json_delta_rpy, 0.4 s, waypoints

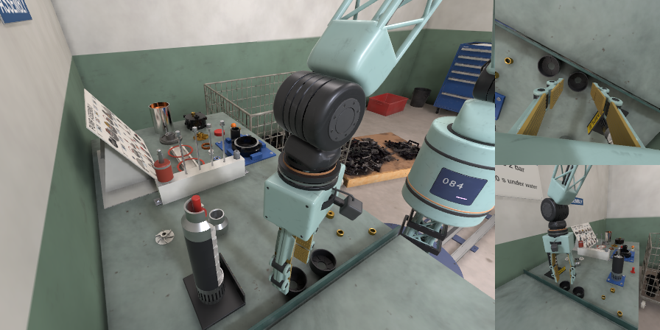R 834 -277 63, 0 0 -100, 100 1 0, 74. Base. Camera 1116 -163 508, -64 -53 -55, -63 78 -1

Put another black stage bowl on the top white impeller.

{"arm": {"position": {"x": 0.9, "y": 0.6, "z": -25.4}}, "base": {"forward": -0.1, "left": 0.1, "turn_left": 0.0}}
